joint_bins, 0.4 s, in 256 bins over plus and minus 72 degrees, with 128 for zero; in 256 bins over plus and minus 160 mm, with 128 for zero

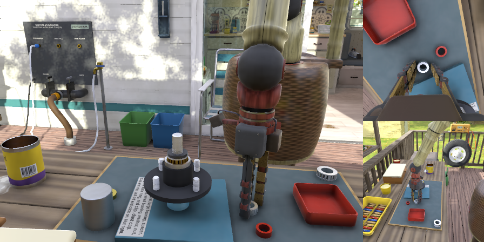R joints 4 32 39 83 0 27 -82, 600 -38 37, 0 0 -100, 98 -22 0, 45. Torso joints 265. Camera 1137 -26 400, -90 -27 -34, -28 96 -1

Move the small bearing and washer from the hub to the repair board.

128 125 127 130 128 130 131 108 128
